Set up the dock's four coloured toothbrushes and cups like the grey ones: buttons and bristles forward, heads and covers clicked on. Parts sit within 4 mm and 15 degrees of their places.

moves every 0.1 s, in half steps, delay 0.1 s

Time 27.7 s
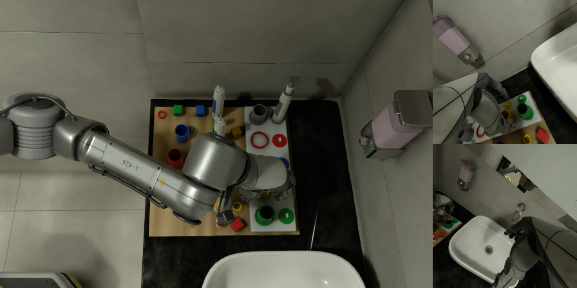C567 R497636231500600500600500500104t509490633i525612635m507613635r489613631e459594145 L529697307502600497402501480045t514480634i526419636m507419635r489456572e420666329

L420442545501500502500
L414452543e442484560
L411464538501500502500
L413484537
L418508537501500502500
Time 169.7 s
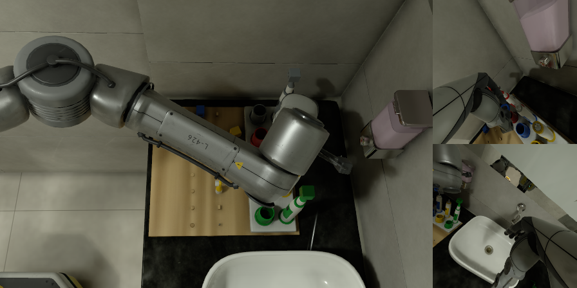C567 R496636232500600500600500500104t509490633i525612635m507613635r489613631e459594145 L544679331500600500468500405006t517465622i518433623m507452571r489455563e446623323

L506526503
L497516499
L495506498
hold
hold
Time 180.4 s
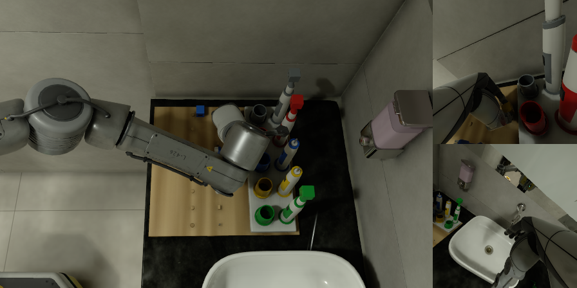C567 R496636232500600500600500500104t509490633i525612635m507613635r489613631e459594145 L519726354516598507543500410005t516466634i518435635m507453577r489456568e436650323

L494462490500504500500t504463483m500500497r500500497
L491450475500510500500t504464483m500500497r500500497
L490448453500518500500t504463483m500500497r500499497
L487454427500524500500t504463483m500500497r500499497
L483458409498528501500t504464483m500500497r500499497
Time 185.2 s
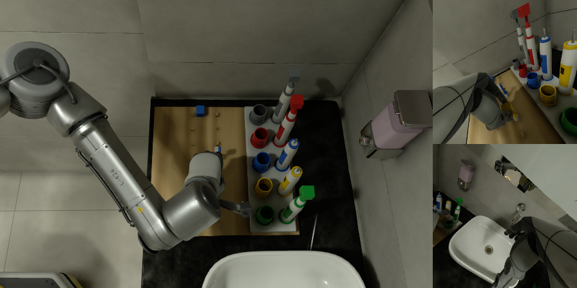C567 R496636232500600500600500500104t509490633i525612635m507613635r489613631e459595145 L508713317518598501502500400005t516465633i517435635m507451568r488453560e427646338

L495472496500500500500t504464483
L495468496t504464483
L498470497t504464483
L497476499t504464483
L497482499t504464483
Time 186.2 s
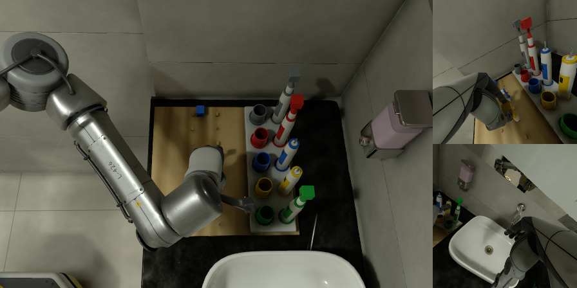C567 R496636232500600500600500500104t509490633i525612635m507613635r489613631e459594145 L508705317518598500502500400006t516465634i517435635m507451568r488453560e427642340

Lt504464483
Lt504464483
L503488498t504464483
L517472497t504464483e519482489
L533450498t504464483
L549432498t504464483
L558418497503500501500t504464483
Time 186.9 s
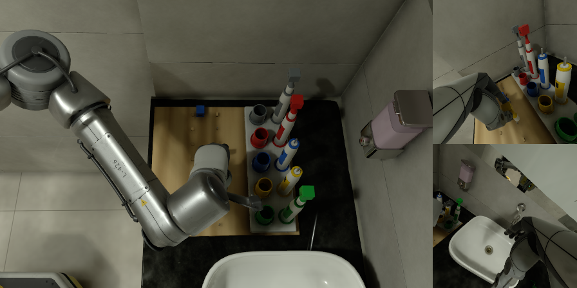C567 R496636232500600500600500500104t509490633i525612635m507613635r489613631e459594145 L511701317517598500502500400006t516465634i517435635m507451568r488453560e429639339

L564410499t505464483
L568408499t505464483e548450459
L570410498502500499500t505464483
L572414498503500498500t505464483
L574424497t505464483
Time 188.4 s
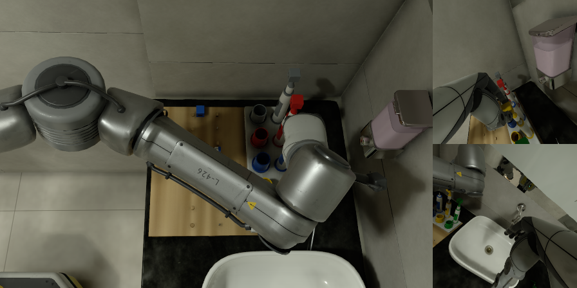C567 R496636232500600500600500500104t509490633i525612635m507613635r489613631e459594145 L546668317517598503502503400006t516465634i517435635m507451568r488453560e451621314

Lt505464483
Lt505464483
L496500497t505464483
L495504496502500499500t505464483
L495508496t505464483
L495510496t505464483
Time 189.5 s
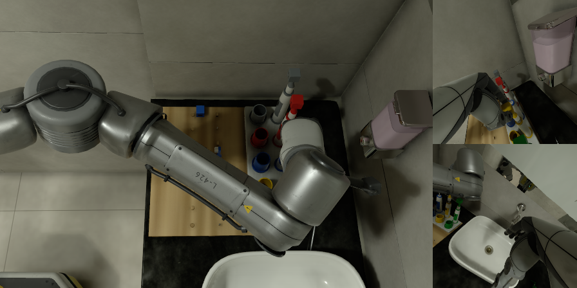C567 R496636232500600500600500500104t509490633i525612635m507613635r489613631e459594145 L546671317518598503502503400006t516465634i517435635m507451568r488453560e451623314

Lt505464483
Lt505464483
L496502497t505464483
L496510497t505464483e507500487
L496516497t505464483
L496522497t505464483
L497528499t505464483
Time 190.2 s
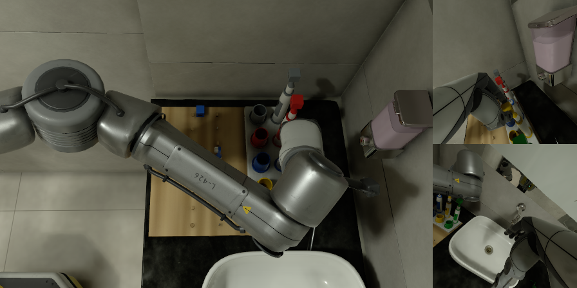C567 R496636231500600500600500500104t509490633i525612635m507613635r489613631e459594145 L546672316519598503502503400006t516465633i517435635m507451568r488453560e451623314

L499524498t505464483
L496528497t505464483
L497532499t504464483
L500534500t504464483
L500534500t504464483
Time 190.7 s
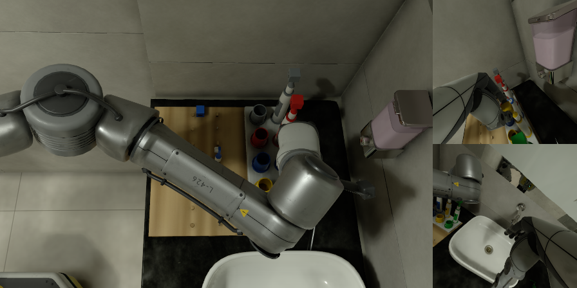C567 R496636231500600500600500500104t509490633i525612635m507613635r489613631e459594145 L546674316520598504502503400005t516464633i517435635m507451568r488453560e451625314

L500522500t504464483
L497512499t504464484
L497506499t504464483
L496502500t504464483
L496500500t504464483
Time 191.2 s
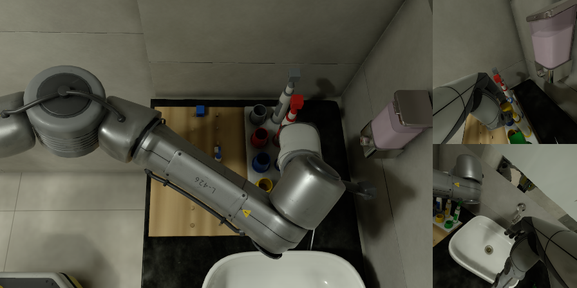C567 R496636231500600500600500500104t509490633i525612635m507613635r489613631e459595145 L546675316519598504502503400005t516465633i517435635m507451568r488453560e451625313

L495500498t504464483
Lt504464483
Lt504464483
Lt504464483
Lt502481494i503520493
Lt500499500i500501500
Lt500501500i500499500
hold
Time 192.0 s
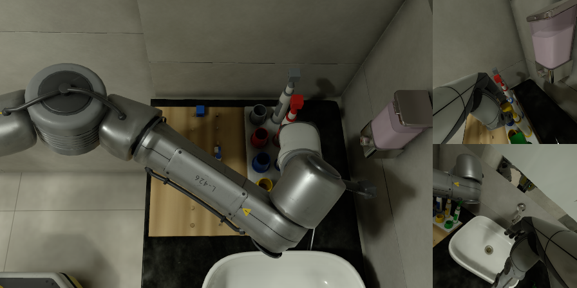C567 R496636232500600500600500500104t509490633i525612635m507613635r489613631e459594145 L546675317518598503502503400008t516466634i517433636m507451568r488453560e450625314

Lt500500499i500500499
Lt500501500
Lt500504500i500496500m500500501
Lt499507500i500493500m500499504r500502505
Lt499506500i499493500m500500505r500501505
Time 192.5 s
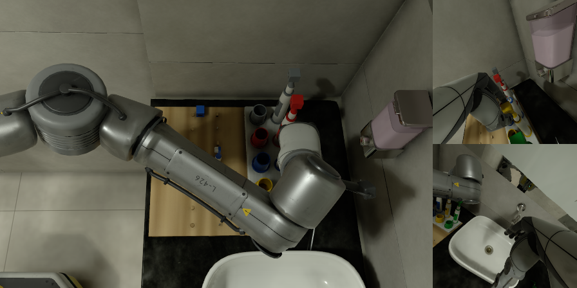C567 R496636232500600500600500500104t509490633i525612635m507613635r489613631e459594145 L546675317518598503502503400012t515469634i517430635m507451568r488453560e450625314

Lt499503501i499497500m500500506r500501506
L496486497m500500506r501501506
L496468497t500499500i500501500m500500504
L492454502t500499500r500501504
L485454511501500502500m499500502r500501502
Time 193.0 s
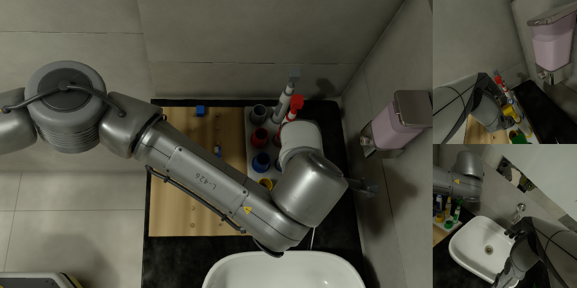C567 R496636232500600500600500500104t509490633i525612635m507613635r489613631e459594145 L546672317518598503502503400019t515473634i516425635m507451577r489456570e450624314

L471462526
L455472543502500503500m500500502e476486548
L441492558500500504500m500501501e467490564
L436516566501500506500m500501501
L436542566501500506500m500501501
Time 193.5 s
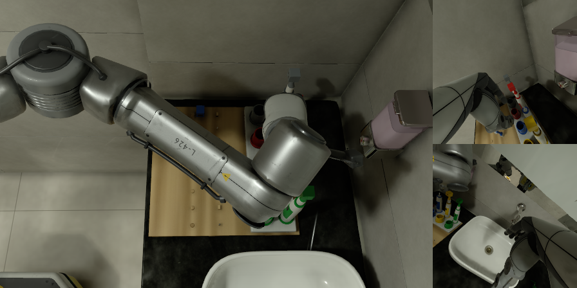C567 R496636232500600500600500500104t509490633i525612635m507613635r489613631e459594145 L536666327516599504502504400018t515473634i516425635m507452579r489457571e445619326

L441560563501500506500
L444574556500498509500m500500501
L447578553500498509500
L447580553501500506500
L446580555503500505500e463528528
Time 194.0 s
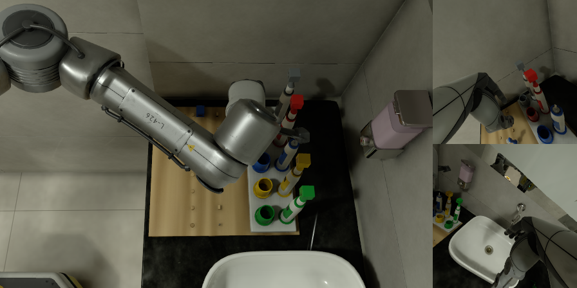C567 R497636232500600500600500500104t509490633i525612635m507613635r489613631e459595145 L522683343510599505502505400018t515473634i517426635m507453580r489457571e433626340

L444578556501500506500e468522525
L445576554501498506500
L443576555501498506500
L443576555501500506500
L444570552501500506500
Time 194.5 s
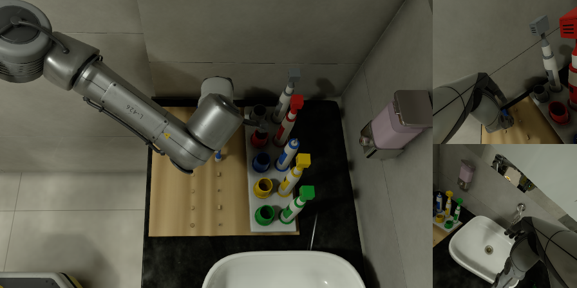C567 R496636232500600500600500500104t509490633i525612635m507613635r489613631e459594145 L508704357504600506502506400018t515473634i517426635m507453580r489457571e422633348

L447564548503500505500
L456554541503500505500
L466542530
L479524516e496508500
L490508506
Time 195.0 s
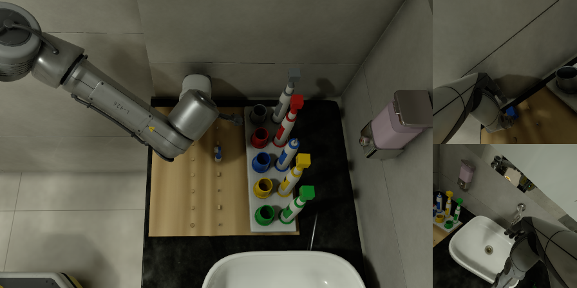C567 R496636232500600500600500500104t509490633i525612635m507613635r489613631e459594145 L497719368500600508502508400018t515473634i517426635m507453580r489457571e415639351

hold
hold
L496506497
L496514497500502500500
L496522497
L498520497
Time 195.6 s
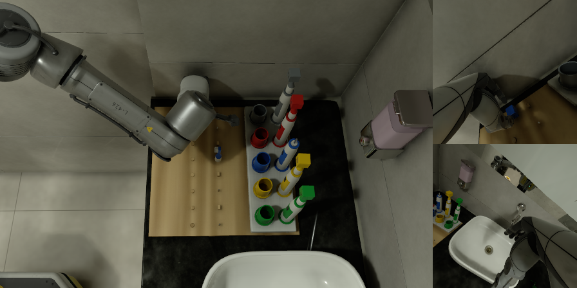C567 R496636232500600500600500500104t509490633i525612635m507613635r489613631e459595145 L497722369500600508501508400018t515473634i517426635m507453580r489457571e414639351

L498516497
L499510498
L497504499
hold
hold
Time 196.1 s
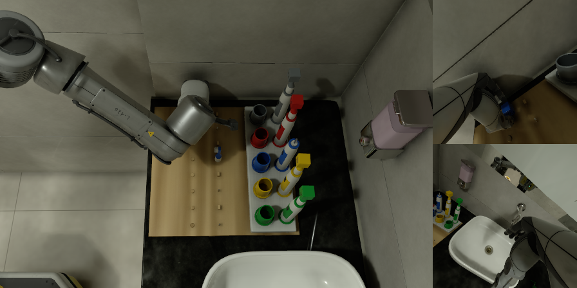C567 R496636232500600500600500500104t509490633i525612635m507613635r489613631e459595145 L497726369500600508501508400018t515473634i517426635m507453580r489457571e415642350

hold
Lt501496500i500503500
Lt501495500i500505500
Lt501495500
Lt501496500i500505500
Lt501496500i500505500
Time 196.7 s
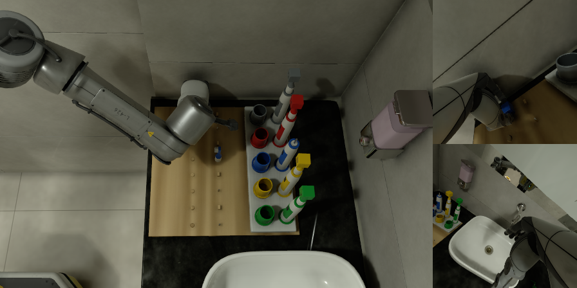C567 R496636232500600500600500500104t509490633i525612635m507613635r489613631e459595145 L497726369500600508501508400010t515468634i517430636m507453580r489457571e415642350

Lt501496500i500505500
Lt501487496i502513496m500500499r500500499
Lt503473489i505526488m500500496r500500497
Lt504462482i507536481
Lt504463482m500500497r500500497
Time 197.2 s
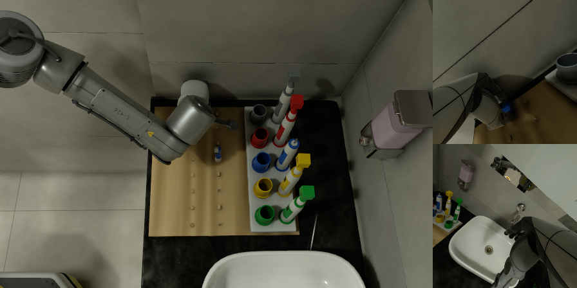C567 R496636232500600500600500500104t509490633i525612635m507613635r489613631e459595145 L497726369500600508501508400006t516465634i520433635m507453578r489457569e415642350

L498490497t504463483i504535482m500500497r500500497
L498480497500504500500t505463482m500500497r500500497
L499470494500514500500t504463483m500500497r500500497
L498470485500526500500t505463482m500500497r500499497
L498474476500534500500t505463482m500500497r500499497
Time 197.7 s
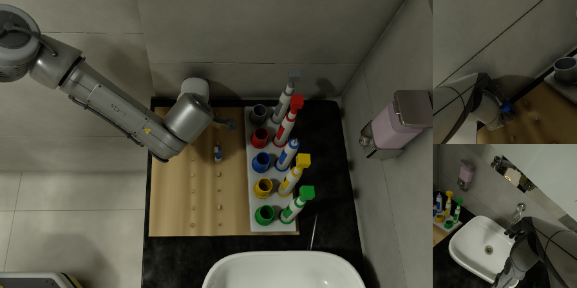C567 R496636232500600500600500500104t509490633i525612635m507613635r489613631e459595145 L497722368500600508495508400006t516465634i517434635m507453573r489457565e413640352

L500480472500536500500t505463482m500500497r500499497e484480516
L501484469500538500500t505463483m500500497e487478514
L504486466499538498500t505463483m500499497r500499498
L502488467499536498500t505463483
L503488469500536500500t505463482r500498499
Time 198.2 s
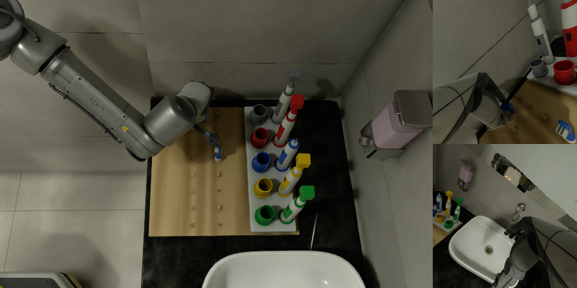C567 R496636232500600500600500500104t509490633i525612635m507613635r489613631e459594145 L498718361503600507463508408006t516465634i517433635m507452568r489455561e408634357

L503488469500536500500t505463482
L503486469499538498500t505463482
L504484470499538498500t505463483
L505482472500538500500t505463483
L505480472498536501500t505463483
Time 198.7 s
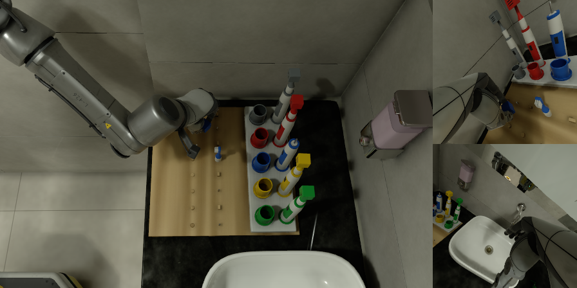C567 R496636232500600500600500500104t509490633i525612635m507613635r489613631e459594145 L500715353505600506434508425006t516465634i517433635m507451568r489453560e404630360

L506476474497536499500t505463482e493476508
L508476473499538498500t505463482
L507474476500538500500t505463482
L505474476500536500500t505463483
L507472480499536498500t505463483
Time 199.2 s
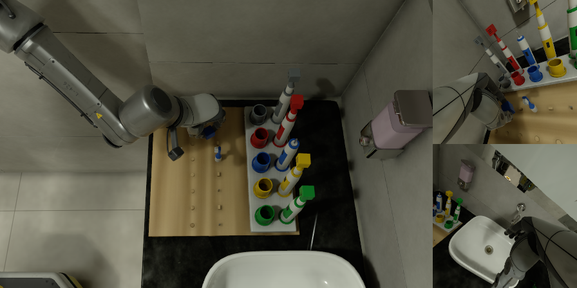C567 R496636232500600500600500500104t509490633i525612635m507613635r489613631e459594145 L502710347507600504413508451006t516465634i517433635m507451568r489453560e401625362

L508474477499536498500t505463483
L509474479500538500500t505463482
L510476476500538500500t505463482
L511480475497536499500t504463482
L511488475497532499500t504463483
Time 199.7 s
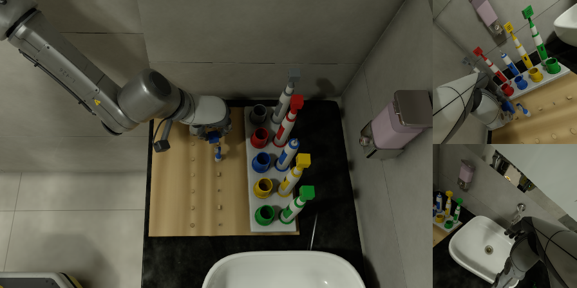C567 R496636232500600500600500500104t509490633i525612635m507613635r489613631e459594145 L505704341508600502402508482006t516465634i517433635m507451568r489453560e399619364

L511496478500526500500t504463483
L508504482500518500500t504463482
L503516489t504463482
L499518494t504463482
Lt504463483
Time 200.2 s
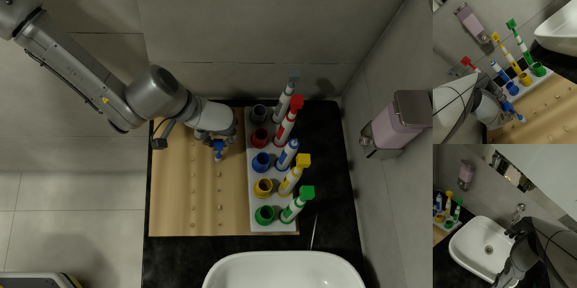C567 R496636232500600500600500500104t509490633i525612635m507613635r489613631e459594145 L507706337508600500400508498006t516465634i517433635m507451568r489453560e402618363

Lt504463483
Lt504463482
Lt504463482
Lt504463482
Lt504463483
L499500498t504463483
L500504500t504463482
L498508501t504463482
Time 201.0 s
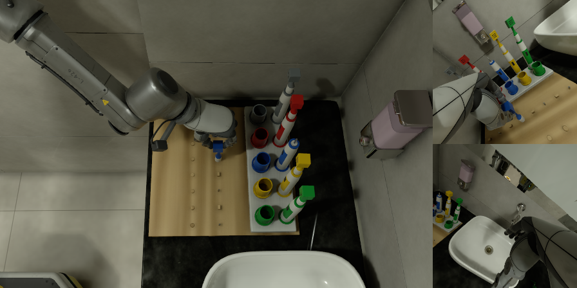C567 R496636232500600500600500500104t509490633i525612635m507613635r489613631e459594145 L507707337508600500400508498006t516465634i517433635m507451568r489453560e402620363

L498512501t504463482e510506494
L497512499t504463483
L498504497t504463483
Lt504463482
Lt504463482
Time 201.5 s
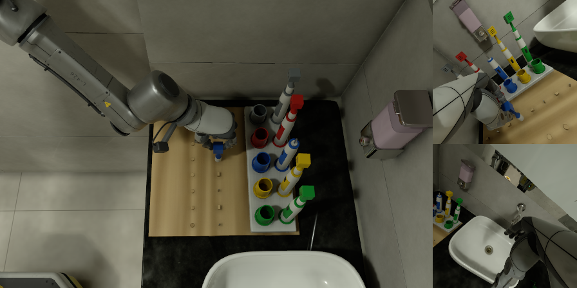C567 R496636232500600500600500500104t509490633i525612635m507613635r489613631e459594145 L508710338508600500400508498006t516465634i517433635m507451568r489453560e403621362

Lt504463482
L497502499t504463483
L497510499t504463483
L498516497t504463482
L498516497t504463482
L496516497t504463482
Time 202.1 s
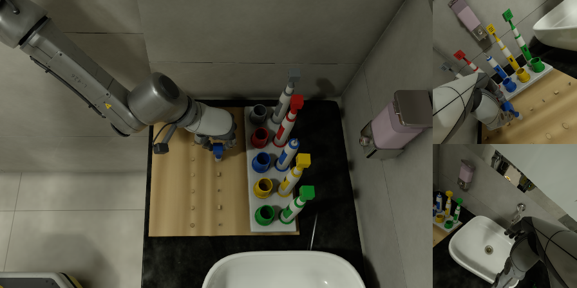C567 R496636232500600500600500500104t509490633i525612635m507613635r489613631e459594145 L508712338508600500400508498006t516465634i517433635m507451568r489453560e403623362

L495516498t504463483
L496522497t504463483
L497526499t504464483
L498526501501500502500t504464483
L497526499t504464483
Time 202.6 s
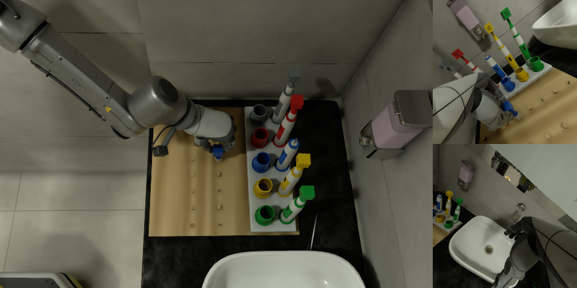C567 R496636231500600500600500500104t509490633i525612635m507613635r489613631e459594145 L508713337509600500400509498006t516465634i517433635m507451568r489453560e403625361

Lt504464483
Lt504464483
Lt504464483
Lt504464483
Lt504464483
L496518497t504464483
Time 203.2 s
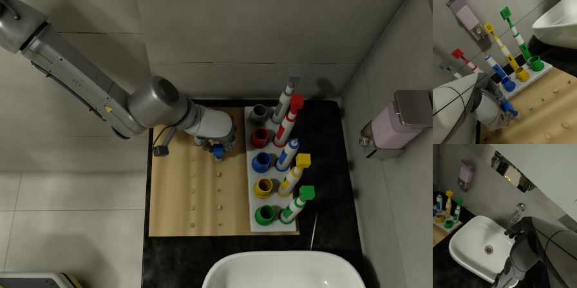C567 R496636231500600500600500500104t509490633i525612635m507613635r489613631e459595145 L508714337509600500400509498006t516465633i517433635m507452568r489453560e404625361

L495508498t504464483
L497498499t504464483
L497490499t504464483
L496482497t504464483
L496472497t504463483
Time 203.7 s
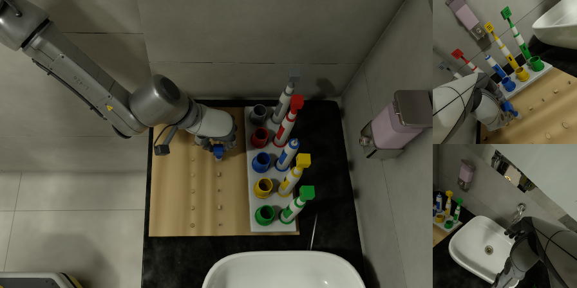C567 R497636232500600500600500500104t509490633i525612635m507613635r489613631e459595145 L508713338508600500400508498006t516465633i517433635m507452568r489453560e403623362

L496468497t504463483
L496470497t504463483
L496476497t504463483
L497482499t504463483
L499490498t504463483
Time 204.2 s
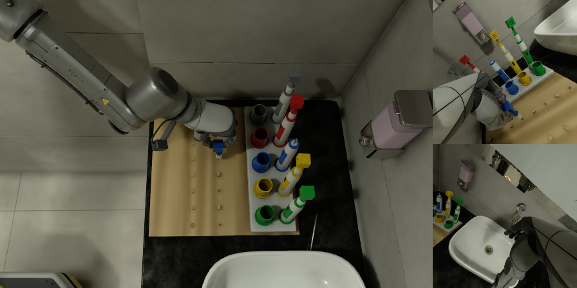C567 R496636231500600500600500500104t509490633i525612635m507613635r489613631e459594145 L507706337508600500400508498006t516465634i517434635m507452568r489453560e402619363

Lt505463483
L498496497t505463483
Lt505463483
Lt505463483
Lt505463483
Lt505463483
L503490498t505463483
